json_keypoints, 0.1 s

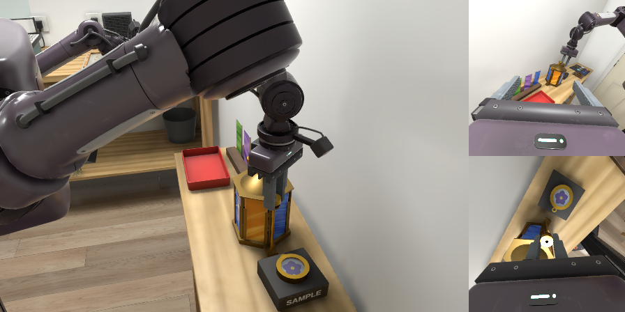R 476 -168 1002, 0 -1 -100, -90 -44 0, 24. L 428 298 1106, 41 -90 -14, -89 -43 17, 110. Base. Camera 148 -655 1449, 38 76 -52, 89 -45 -1
{"right": {"points": [475.3, -167.6, 1122.3, 495.2, -158.8, 1002.3, 455.8, -178.0, 1002.4]}, "left": {"points": [378.9, 406.2, 1122.3, 369.9, 270.2, 1117.2, 485.4, 325.4, 1094.7]}, "base": [0.0, 0.0, 0.000]}

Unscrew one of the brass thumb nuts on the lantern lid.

{"right": {"points": [475.3, -167.6, 1122.3, 494.5, -148.4, 1002.3, 456.7, -188.3, 1002.4]}, "left": {"points": [379.0, 406.2, 1122.7, 370.0, 270.1, 1117.4, 485.5, 325.4, 1095.0]}, "base": [-0.1, -0.2, 0.000]}
